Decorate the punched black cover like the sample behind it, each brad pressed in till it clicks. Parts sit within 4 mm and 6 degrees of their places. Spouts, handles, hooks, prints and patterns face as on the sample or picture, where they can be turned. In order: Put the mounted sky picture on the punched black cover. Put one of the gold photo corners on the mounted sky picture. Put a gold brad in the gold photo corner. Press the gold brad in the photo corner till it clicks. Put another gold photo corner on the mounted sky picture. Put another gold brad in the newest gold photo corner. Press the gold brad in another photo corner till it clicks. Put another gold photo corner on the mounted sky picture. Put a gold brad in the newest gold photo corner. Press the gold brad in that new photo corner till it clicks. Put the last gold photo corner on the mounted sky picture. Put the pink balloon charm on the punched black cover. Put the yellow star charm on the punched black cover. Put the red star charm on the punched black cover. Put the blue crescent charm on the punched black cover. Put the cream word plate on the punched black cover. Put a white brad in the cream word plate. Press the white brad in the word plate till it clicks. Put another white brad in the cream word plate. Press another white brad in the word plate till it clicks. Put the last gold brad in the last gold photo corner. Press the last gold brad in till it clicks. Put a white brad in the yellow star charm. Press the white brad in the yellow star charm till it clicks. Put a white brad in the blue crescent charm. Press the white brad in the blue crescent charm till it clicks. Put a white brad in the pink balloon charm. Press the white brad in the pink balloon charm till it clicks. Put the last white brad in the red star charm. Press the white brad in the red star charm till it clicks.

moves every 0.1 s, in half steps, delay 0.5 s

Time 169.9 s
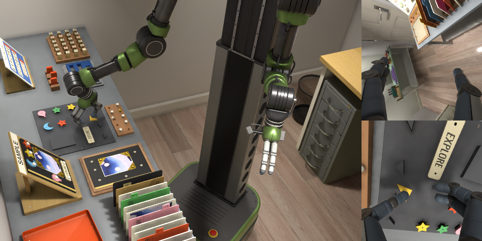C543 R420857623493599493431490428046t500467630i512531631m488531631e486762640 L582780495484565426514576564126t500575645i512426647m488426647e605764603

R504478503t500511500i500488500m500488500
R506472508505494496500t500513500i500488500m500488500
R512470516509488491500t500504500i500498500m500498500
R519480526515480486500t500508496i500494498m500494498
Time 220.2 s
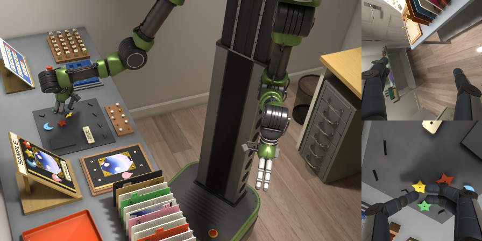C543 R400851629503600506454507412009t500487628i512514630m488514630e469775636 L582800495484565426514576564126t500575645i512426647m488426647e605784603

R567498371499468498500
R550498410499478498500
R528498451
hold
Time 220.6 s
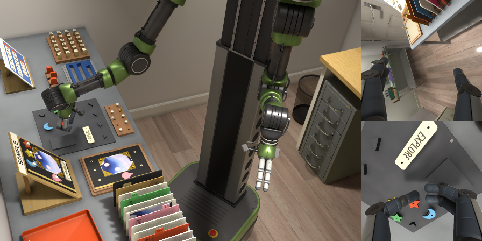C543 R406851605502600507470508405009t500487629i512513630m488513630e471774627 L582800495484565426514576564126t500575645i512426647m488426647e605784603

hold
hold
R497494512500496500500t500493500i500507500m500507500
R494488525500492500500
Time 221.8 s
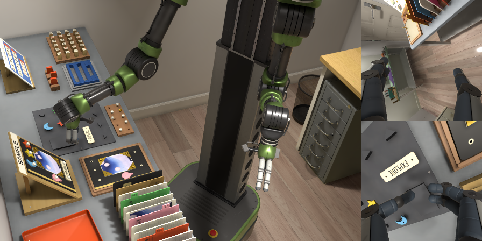C543 R413850593501600507500507400023t500479629i512520631m488519631e479776622 L582800495484565426514576564126t500575645i512426647m488426647e605784603

R464504615499424503500
R468512604499440503500
R474520581499462503500
R482522555501480502500
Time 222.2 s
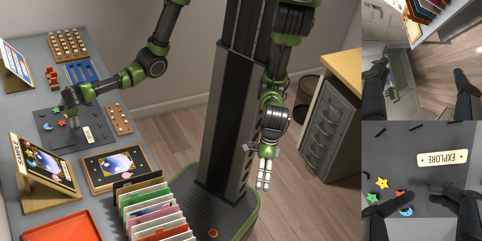C543 R407850611498600506544506411024t500479629i512520631m488520631e488782634 L582800495484565426514576564126t500575645i512426647m488426647e605784603

R490516531
R498508514501498502500
hold
hold
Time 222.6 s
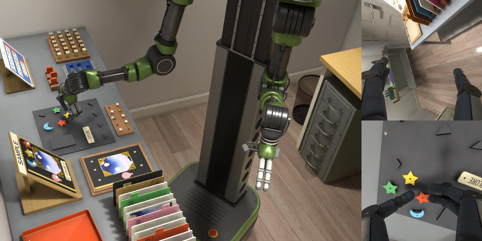C543 R401851629496600504576506436024t500479629i512520631m488520631e497785643 L582800495483565426514576564126t500575645i512426647m488426647e605784603

hold
hold
hold
R500510500
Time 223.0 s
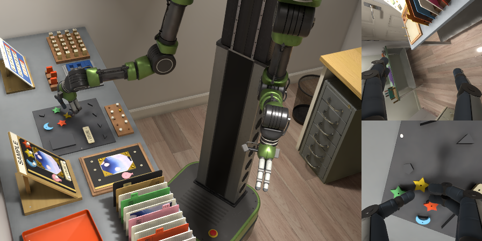C543 R399854634495600504580507440024t500479629i512520631m488520631e498785645 L582800495484565426514576564126t500575645i512426647m488426647e605784603

R500522500
R499532503
R499536503
R499532503
R499524503
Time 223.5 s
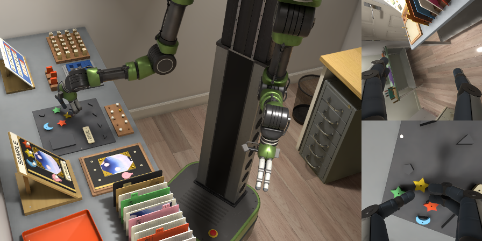C543 R399854634494600504580507440024t500479629i512520631m488520631e498785645 L582800495484565426514576564126t500575645i512426647m488426647e605784603

R501514502
R501506502
hold
hold
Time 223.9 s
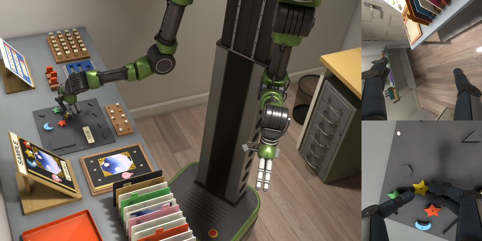C543 R399858634494600504580507440024t500479629i512520631m488520631e497785645 L582800495484565426514576564126t500575645i512426647m488426647e605784603

hold
Rt500505500i500495500m500496500
hold
Rm500496500
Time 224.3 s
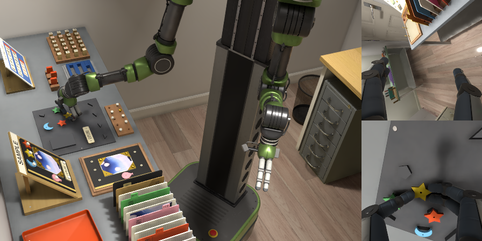C543 R399861634494600504580507440023t500479629i512520630m488520630e496785644 L582800495484565426514576564126t500575645i512426647m488426647e605784603

Rt500504500i500496500m500496500
Rt500501499i500499500m500499500
Rt500502498i500498499m500499499
hold
Rt500503499i500498499m500498499
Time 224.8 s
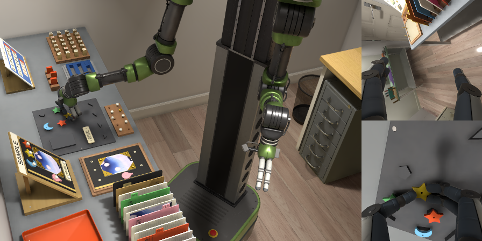C543 R399862634494600504580507440016t500483629i512516630m488516630e496785644 L582800495484565426514576564126t500575645i512426647m488426647e605784603

Rm500498500
hold
hold
R503494501
R503490501
R501484502
R500482500
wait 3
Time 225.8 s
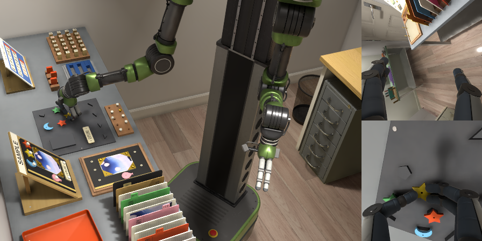C543 R399861634494600504580507440013t500484629i512515630m488515630e496785644 L582800495484565426514576564126t500575645i512426647m488426647e605784603

hold
hold
R501486502
R504472498
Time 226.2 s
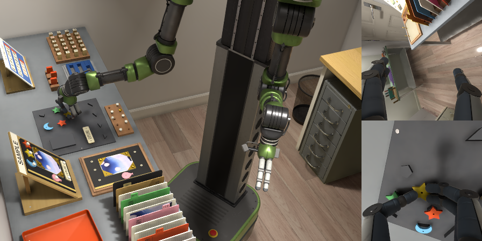C543 R399859634494600504580507440013t500484629i512515630m488515630e497785645 L582800495484565426514576564126t500575645i512426647m488426647e605784603

R510460489500504500500
R517456470500510500500
R533466438500518500500
R547478409500528500500
R560490385500534500500
R563496372500540500500
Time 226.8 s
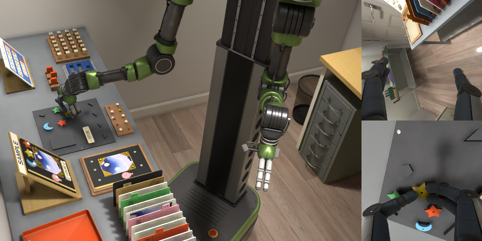C543 R399858634494600504580507440013t500484629i512515630m488515630e497785645 L582800495484565426514576564126t500575645i512426647m488426647e605784603

R566498369500544500500
R567498366500548500500
R570498367500548500500
R569498365499548498500
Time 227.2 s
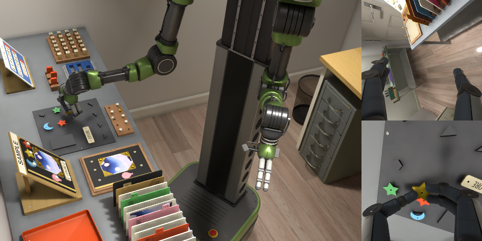C543 R403852626495600505574507434013t500484629i512515630m488515630e498785643 L582800495484565426514576564126t500575645i512426647m488426647e605784603

R569498365499548498500
R567498366499548498500
R567498366499544498500
R566498369499540498500
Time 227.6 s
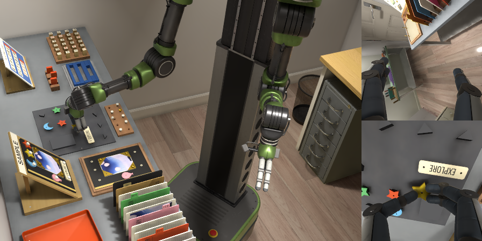C543 R413852605495600506557508418013t500484629i512515630m488515630e495784637 L582800495484565426514576564126t500575645i512426647m488426647e605784603

R562504380499534498500
R556512394497526499500
R543518422497518499500
R529522449
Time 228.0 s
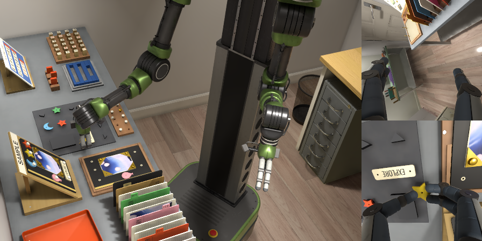C543 R424852583497600507533508406013t500484629i512515630m488515630e489780624 L582800495484565426514576564126t500575645i512426647m488426647e605784603

R516516473t500502499m500497498
hold
hold
hold
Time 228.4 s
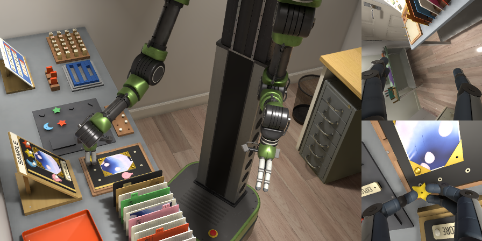C543 R434853563498600508513508401013t500484629i512515630m488515630e485773609 L582800495484565426514576564126t500575645i512426647m488426647e605784603

hold
hold
hold
R501506502502500499500
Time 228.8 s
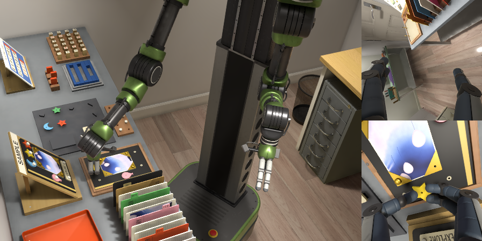C543 R437856556499600507509507401013t500484629i512515630m488515630e483768602 L582800495484565426514576564126t500575645i512426647m488426647e605784603

R499512503
R499516503504500498500
R500514500
R501508502
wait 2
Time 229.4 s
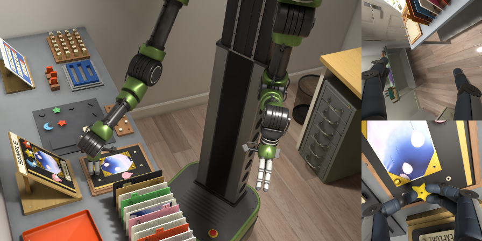C543 R438856556499600507509507401013t500484629i512515630m488515630e483768602 L582800495484565426514576564126t500575645i512426647m488426647e605784603

hold
hold
hold
hold
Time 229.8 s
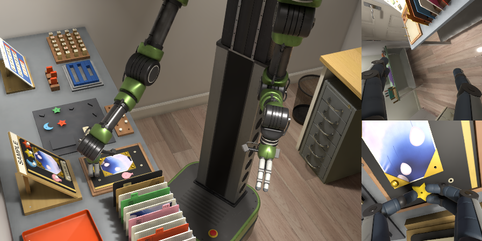C543 R437858556500600508509508401013t500484629i512515630m488515630e480765598 L582800495484565426514576564126t500575645i512426647m488426647e605784603

Rt500501500i500499500m500499500
Rt500499500i500499500m500499500
Rt500498500i500502500m500502500
Rt500497500i500503500m500503500
hold
Ri500502500m500502500
Ri500502500m500502500
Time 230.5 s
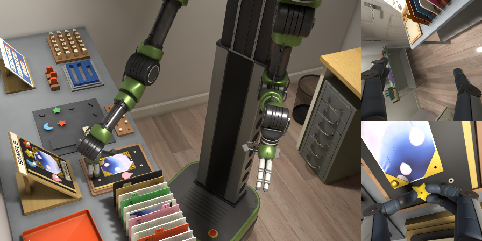C543 R437859556500600508509508401013t500484629i512515630m488515630e480765598 L582800495484565426514576564126t500575645i512426647m488426647e605784603

hold
hold
R501486502t500498500i500502500m500502500
R500474504
R492462515
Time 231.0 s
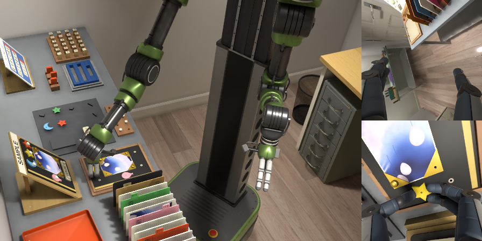C543 R437859556500600508509508401020t500481629i512518630m488518630e480765598 L582800495484565426514576564126t500575645i512426647m488426647e605784603

R482458531
R460466561
R443480589500502500500
R428492610
R421496622500504500500
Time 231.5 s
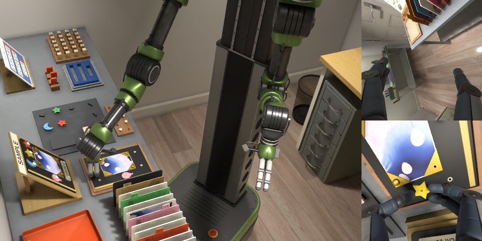C543 R437856556500600508509508401023t500479629i512520630m488520630e481766599 L582800495484565426514576564126t500575645i512426647m488426647e605784603

R418498625
R417498628499504503500
R416498626499504503500
R418498625
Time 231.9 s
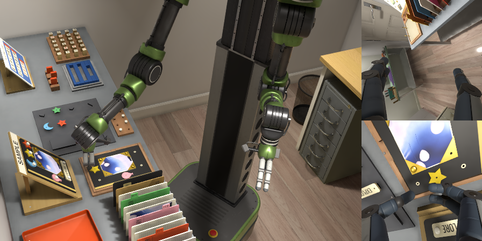C543 R431852566500600508509508401024t500479629i512520630m488520630e482771608 L582800495483565426514576564126t500575645i512426647m488426647e605784603

R418498625501504502500
R420500625
R424502616
R434506602501502502500
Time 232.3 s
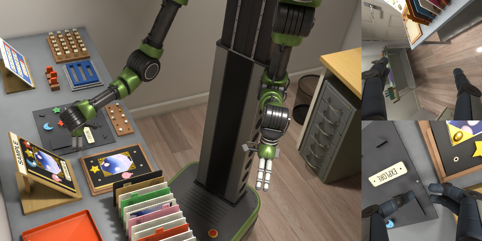C543 R417851586501600508507507401024t500479629i512520630m488520630e480775619 L582800495483565426514576564126t500575645i512426647m488426647e605784603

R449510580
R465512557
R480508532
hold
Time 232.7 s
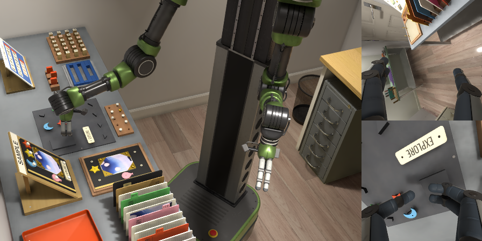C543 R403851606500600507505507400024t500479629i512520630m488520630e477776626 L582800495483565426514576564126t500575645i512426647m488426647e605784603

hold
R503498501
hold
hold
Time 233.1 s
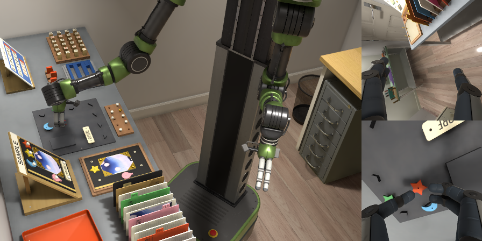C543 R395853618500600507504507400024t500479629i512520630m488520630e472775630 L582800495484565426514576564126t500575645i512426647m488426647e605784603

hold
hold
hold
hold
hold
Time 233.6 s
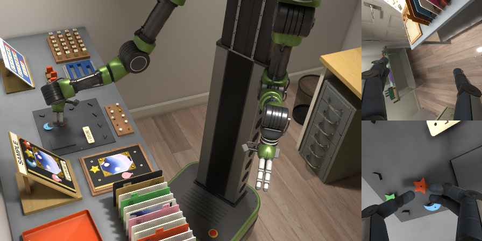C543 R394854619500600508504508400024t500479629i512520630m488520630e471775631 L582800495484565426514576564126t500575645i512426647m488426647e605784603

R504512500
R504524500500502500500
R504532500
R504528503
R501518502
hold
R501502502
hold
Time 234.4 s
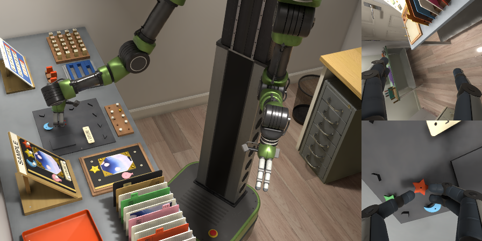C543 R394855619500600508504508400024t500479629i512520630m488520630e471775631 L582800495484565426514576564126t500575645i512426647m488426647e605784603

hold
R503498501
hold
hold
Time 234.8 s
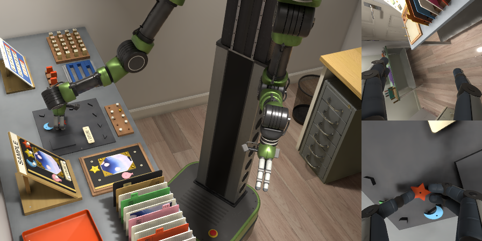C543 R394859619500600508503508400024t500479629i512520630m488520630e469773630 L582800495484565426514576564126t500575645i512426647m488426647e605784603

Rt500504500i500496500m500496500
Ri500495500
Rt500504500m500495500
Rt500504500i500495500m500495500
Rt500501500i500499500m500499500
Rt500503498i500498499m500498499
Ri500498499
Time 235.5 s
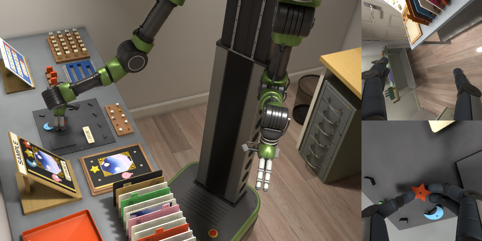C543 R395859619500600508503508400020t500481629i512519630m488519630e469773630 L582800495484565426514576564126t500575645i512426647m488426647e605784603

Rt500503499m500498499
hold
Rt500502500m500499500
hold
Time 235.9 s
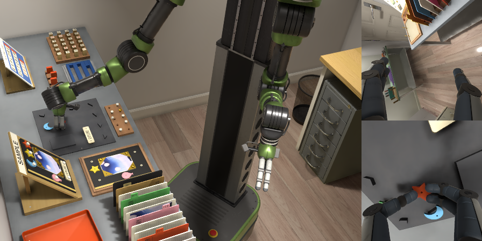C543 R395859619500600508503508400013t500484629i512515631m488515630e469773630 L582800495484565426514576564126t500575645i512426647m488426647e605784603

hold
R503496501t500502499
R503492501
R503488501
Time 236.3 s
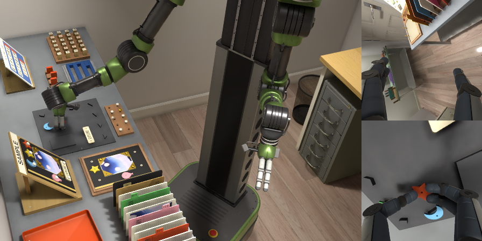C543 R395859619500600508503508400013t500484629i512515630m488515630e469773630 L582800495484565426514576564126t500575645i512426647m488426647e605784603

R500486500
hold
hold
hold
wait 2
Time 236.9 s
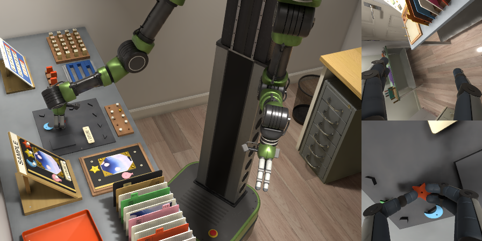C543 R395858619500600508503508400013t500484629i512515631m488515630e470774630 L582800495484565426514576564126t500575645i512426647m488426647e605784603

R503484501
R505472497
R515464484
R529466464
R550474437500498500500
R566484411500496500500
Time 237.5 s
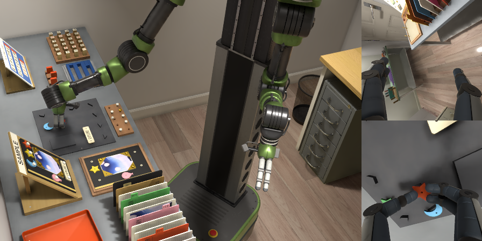C543 R394858619500600508503508400013t500484629i512515631m488515630e470774630 L582800495484565426514576564126t500575645i512426647m488426647e605784603

R582492392
R588498383500496500500
R591498379500496500500
R591500379500494500500t500503499m500498499
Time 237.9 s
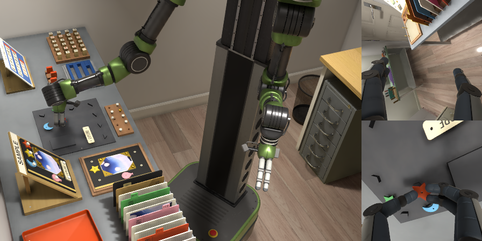C543 R396853617500600508503508400013t500484629i512515631m488515630e472775630 L582800495484565426514576564126t500575645i512426647m488426647e605784603

R591500379
R589500380499496498500t500503498i500497499m500497499
R583504390499496498500
R572512404
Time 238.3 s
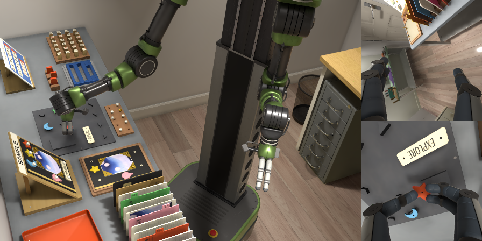C543 R407851601499600508505508400013t500484629i512515631m488515630e479777626 L582800495484565426514576564126t500575645i512426647m488426647e605784603

R555520430
R537522452t500503499m500498499
R521516474i500498499
R510508489
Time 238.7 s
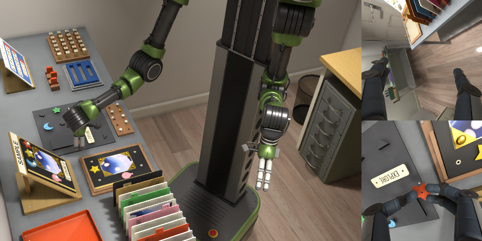C543 R422852581499600508508508401013t500484629i512515631m488515630e483776619 L582800495484565426514576564126t500575645i512426647m488426647e605784603

hold
hold
hold
hold
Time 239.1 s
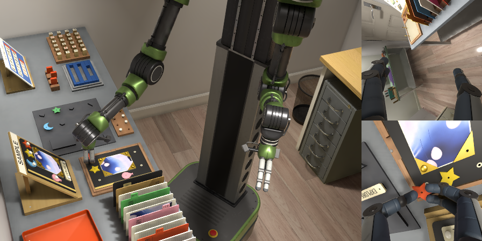C543 R432854568499600509509509401013t500484629i512515631m488515631e484774611 L582800495484565426514576564126t500575645i512426647m488426647e605784603

hold
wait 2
R499498503
hold
hold
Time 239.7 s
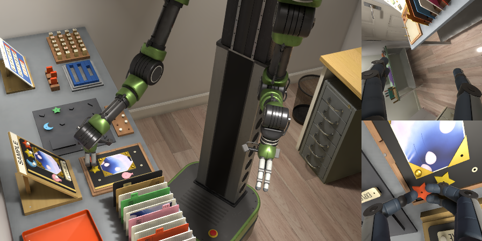C543 R433855566499600508509508401013t500484629i512515631m488515631e484773610 L582800495484565426514576564126t500575645i512426647m488426647e605784603

hold
R501506502
R500514504
R499518503
R499516503
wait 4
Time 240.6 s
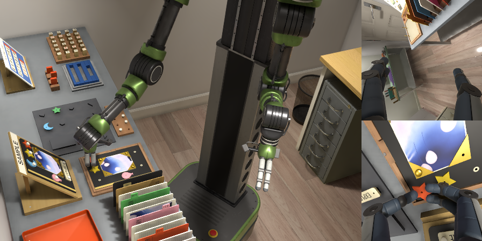C543 R433856566499600508509508401013t500484629i512515631m488515631e483773610 L582800495484565426514576564126t500575645i512426647m488426647e605784603

hold
hold
hold
R503500501
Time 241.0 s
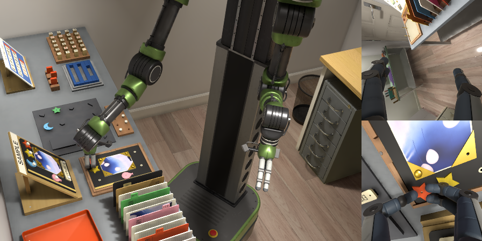C543 R432858567499600508509508401013t500484629i512515631m488515631e483772609 L582800495484565426514576564126t500575645i512426647m488426647e605784603

hold
hold
R502500499
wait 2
Rt500504498
hold
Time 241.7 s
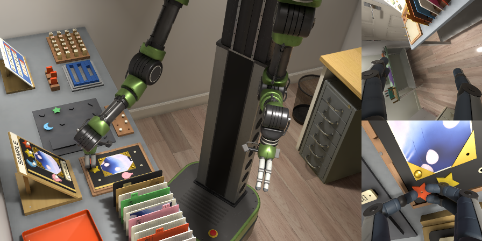C543 R433858567499600508509508401013t500484629i512515631m488515631e483772609 L582800495484565426514576564126t500575645i512426647m488426647e605784603

hold
Rt500502499m500499499
Rt500499500i500500499m500499500
Rt500498500i500502500m500502500
Rt500497500i500503500m500503500
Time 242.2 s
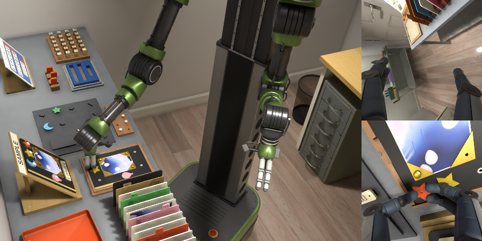C543 R433858566499600508509508401013t500484629i512515631m488515631e483772609 L582800495484565426514576564126t500575645i512426647m488426647e605784603

Rt500497500i500504501m500504500
hold
hold
Ri500502500
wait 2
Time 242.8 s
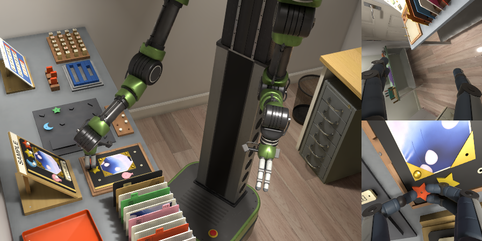C543 R433859566499600508509508401016t500483629i512515630m488516630e483772609 L582800495484565426514576564126t500575645i512426647m488426647e605784603

Ri500501501
R501496502
R501492502
R502488504
